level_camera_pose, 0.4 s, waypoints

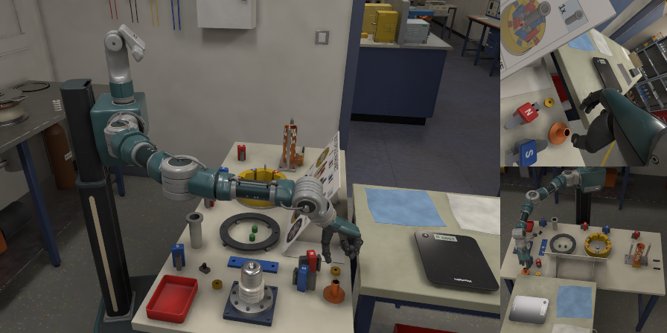R 235 675 801, 4 99 -16, 93 2 37, 49, tips 15 15 124, 24 79 125, 6 79 125, -10 40 66, -21 39 60. Base. Camera 1601, 0 46 89, 100 0 0
R559669450504599484593502537049t500500500i500500500m500500500r500500500l500500500 B500500500

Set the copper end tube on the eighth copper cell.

R558679446504599484592502540049r499500500l500500501
